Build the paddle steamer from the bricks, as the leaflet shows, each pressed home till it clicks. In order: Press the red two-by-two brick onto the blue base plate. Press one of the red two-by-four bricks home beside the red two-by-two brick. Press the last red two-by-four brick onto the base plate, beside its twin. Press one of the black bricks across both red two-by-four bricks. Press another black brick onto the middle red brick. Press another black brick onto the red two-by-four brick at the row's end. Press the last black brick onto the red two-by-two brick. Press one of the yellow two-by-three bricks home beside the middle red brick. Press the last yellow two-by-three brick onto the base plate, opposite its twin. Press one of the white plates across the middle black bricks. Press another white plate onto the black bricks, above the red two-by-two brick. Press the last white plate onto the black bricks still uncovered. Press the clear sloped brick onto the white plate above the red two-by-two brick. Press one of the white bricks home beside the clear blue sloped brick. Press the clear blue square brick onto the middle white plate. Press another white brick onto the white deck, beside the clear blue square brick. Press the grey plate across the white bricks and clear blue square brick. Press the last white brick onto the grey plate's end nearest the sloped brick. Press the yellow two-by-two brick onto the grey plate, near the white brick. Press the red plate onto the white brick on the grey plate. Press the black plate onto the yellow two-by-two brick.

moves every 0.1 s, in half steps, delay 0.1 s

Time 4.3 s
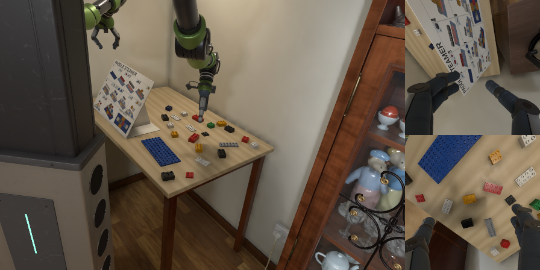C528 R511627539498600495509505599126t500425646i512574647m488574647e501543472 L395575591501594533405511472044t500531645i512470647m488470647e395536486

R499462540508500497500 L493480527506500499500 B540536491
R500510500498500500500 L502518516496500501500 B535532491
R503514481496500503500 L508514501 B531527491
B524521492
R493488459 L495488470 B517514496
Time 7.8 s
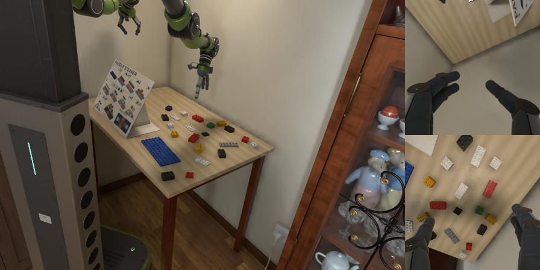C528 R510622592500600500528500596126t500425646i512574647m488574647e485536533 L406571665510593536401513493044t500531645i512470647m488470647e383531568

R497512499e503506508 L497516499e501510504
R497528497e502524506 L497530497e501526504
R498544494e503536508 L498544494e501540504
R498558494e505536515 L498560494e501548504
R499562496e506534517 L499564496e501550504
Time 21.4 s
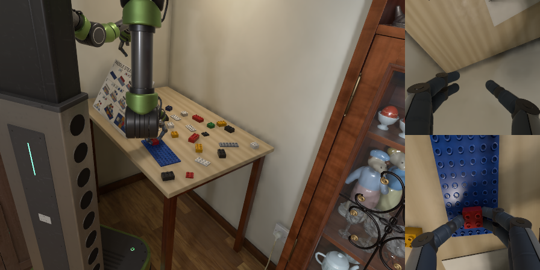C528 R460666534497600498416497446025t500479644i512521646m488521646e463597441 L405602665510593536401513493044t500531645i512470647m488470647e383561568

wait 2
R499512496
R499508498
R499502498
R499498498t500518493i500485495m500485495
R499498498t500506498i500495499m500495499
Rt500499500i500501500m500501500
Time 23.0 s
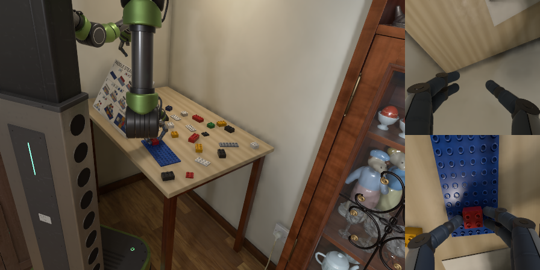C528 R461666534497600498416496446034t500475644i512526646m488526646e463597441 L405603665510593536401513492044t500531645i512470647m488470647e383561568

R499474498t500498501
R502462499t500497501i500502500m500502500
R524454509501498497500
R551452521501496497500t500498500
R579456545501492497500
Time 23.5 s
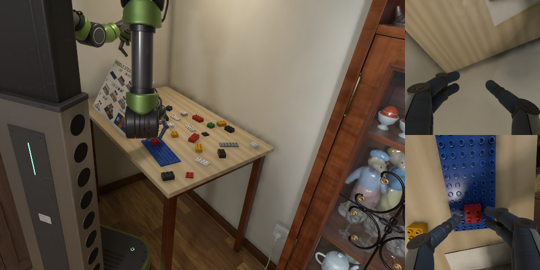C528 R461660534497600498416497446041t500471645i512529646m488529646e463597441 L406603665510593536401513492044t500531645i512470647m488470647e383561568

R597460568501490497500t500499500
R605468591501490497500
R605474604503492497500
R601482611503492497500
R595488618503492497500
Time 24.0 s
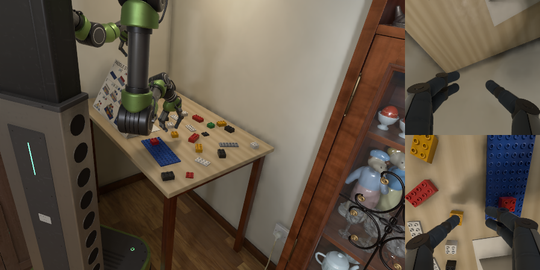C528 R479653548498600498419498441043t500470645i512529646m488529646e457599452 L405603665510593536401513492044t500531645i512470647m488470647e383561568

R590492622501492497500
R583496626501492497500
R577500628503492497500
R572504632503492497500
R565506634503492497500
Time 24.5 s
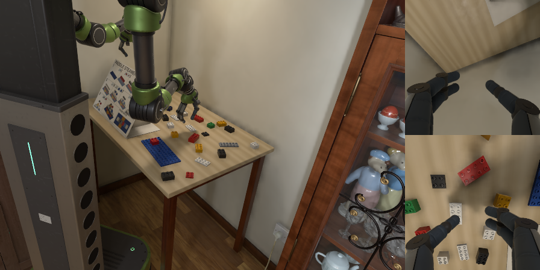C528 R498652573500600499423499437043t500470645i512529646m488529646e461600479 L406603665510593536401513493044t500531645i512470647m488470647e383561568

R559508636504492499500
R546512634504492499500
R534514626504492499500
R519512601503492497500
R507510576
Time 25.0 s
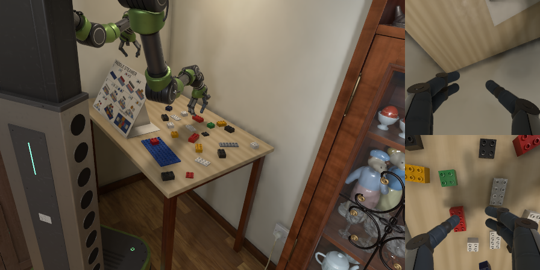C528 R509655601500600500426500432043t500470645i512529646m488529646e470591506 L406603665510593536401513493044t500531645i512470647m488470647e383561568

R500506542
R496502520502498499500
hold
hold
R499498498
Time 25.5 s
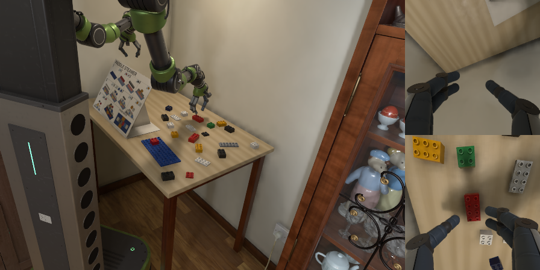C528 R510656611501600501428502430043t500470645i512529646m488529646e473585516 L406603665510593536401513493044t500531645i512470647m488470647e383562568

hold
R499506496
R499520496
R501534496
R501542496
R499540496
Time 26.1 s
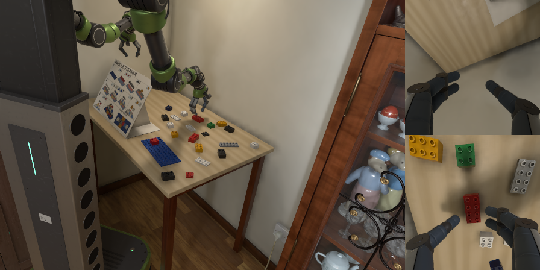C528 R510659611501600501428502430043t500470645i512529646m488529646e473585516 L406603665510593536401513492044t500531645i512470647m488470647e383561568

R499534498
R497524499t500502500i500499500m500499500
R499516498t500511498i500493499m500493499
Rt500503500i500498500m500498500
Rt500511497i500491498m500491498
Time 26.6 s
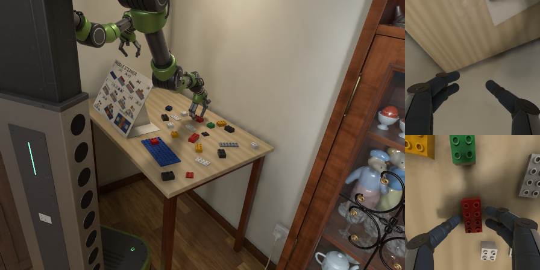C528 R510666611501600501428502430039t500472645i512528646m488528646e473584518 L406603665510593536401513492044t500531645i512470647m488470647e383561568

Rt500497501i500500501m500501501
Ri500501501m500501501
Rt500502500i500499500m500499500
Rt500514495i500490497m500490497
Rt500524490i500482494m500482494
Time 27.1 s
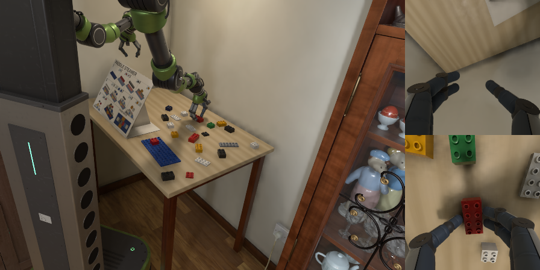C528 R510666611501600501428502430034t500475645i512525646m488525646e473584518 L406603665510593536401513492044t500531645i512470647m488470647e383561568

Rt500500501i500499500m500499500
Rt500508498i500491498m500492498
Rt500517494i500484495m500484495
Rt500524490i500481494m500481494
Rt500523490
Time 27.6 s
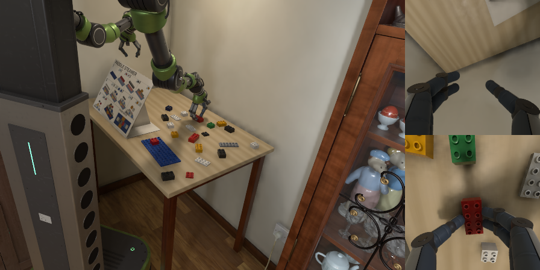C528 R510666611501600501428502430027t500479644i512522646m488523646e473584518 L406603665510593536401513492044t500531645i512470647m488470647e383561568

Rt500523490i500481494m500481494
Ri500480493
Rm500480493
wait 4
R499496496
hold
hold
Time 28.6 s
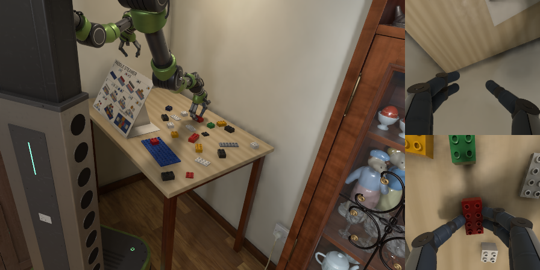C528 R510666610501600501428502430026t500480644i512522646m488523646e473584518 L406603665510593536401513492044t500531645i512470647m488470647e383561568

hold
R499492498
R499486498
R499472498
R496462493
R486458471500504500500
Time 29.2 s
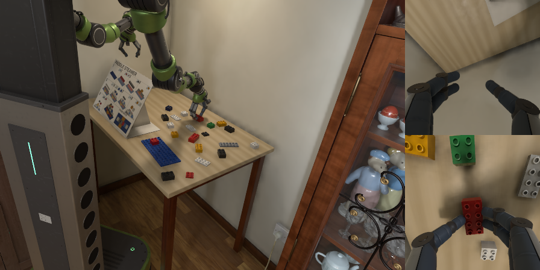C528 R510665610501600501428502430026t500480644i512522646m488523646e473584517 L406603665510593536401513492044t500531645i512470647m488470647e383561568

R473462444498506501500
R455468410499508503500
R442472385499510503500
R436478368499510503500
R432482361499510503500
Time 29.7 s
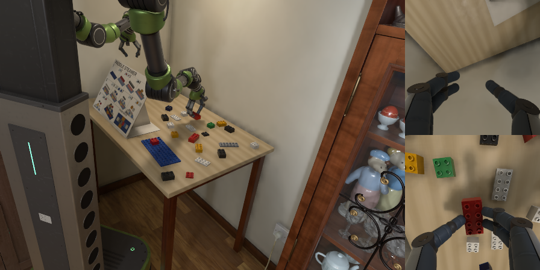C528 R505658599501600501426501433026t500480644i512522646m488523646e468593503 L406603665510593536401513492044t500531645i512470647m488470647e383561568

R431486359499508503500
R431488359496508501500
R431492359496508501500
R431494359
R431496359499508503500
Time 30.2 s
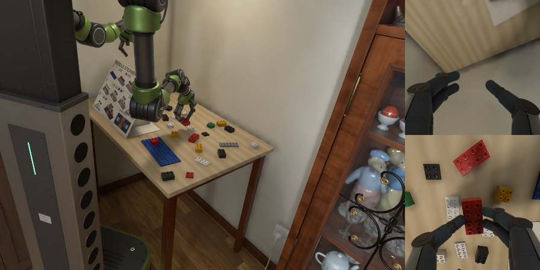C528 R491655571500600500422500438026t500480644i512522646m488523646e460600475 L405603665510593536401513492044t500531645i512470647m488470647e383561568

R431498359499508503500
R431502359499508503500
R431506359497508503500
R435508366497508503500
R441510376497508503500
